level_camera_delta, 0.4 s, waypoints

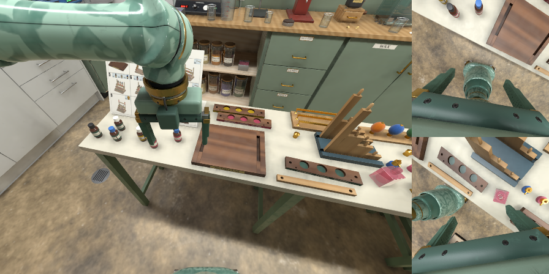R 558 345 205, -24 97 0, 81 20 55, 110. L -63 286 237, 0 100 0, 100 0 0, 110. Base. Head 0 50. Camera 521, 0 77 64, 100 0 0

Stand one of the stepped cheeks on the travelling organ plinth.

R474497564513448499500 L500500500500500500500
